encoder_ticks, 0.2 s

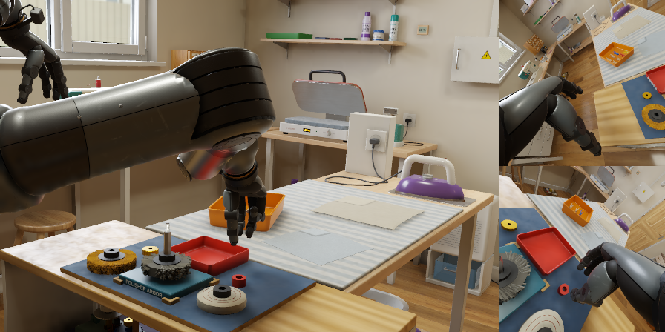R joints 101 91 -113 110 73 -39 51, 626 -357 956, -1 0 -100, 100 -2 -1, 39, tips 17 19 123, 26 75 124, 6 75 124, -13 40 66. L joints 90 51 -50 99 69 -98 62, 616 74 1193, 0 0 -100, -100 0 0, 96, tips 17 13 122, 29 -106 123, 6 -107 125, -18 -107 121. Torso joints 591. Camera -351 -669 1291, 94 29 -19, 30 -95 4
3199,3083,758,3299,2883,1599,2631,39,17,19,123,26,75,124,6,75,124,-13,40,66,3069,2629,1480,3178,2836,931,2752,96,17,13,122,29,-106,123,6,-107,125,-18,-107,121,591

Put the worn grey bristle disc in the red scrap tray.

3266,3091,764,3340,2914,1532,2642,39,17,19,123,26,75,124,6,74,124,-13,40,67,3069,2629,1480,3178,2835,932,2752,96,17,13,122,29,-106,123,6,-107,125,-18,-107,121,591
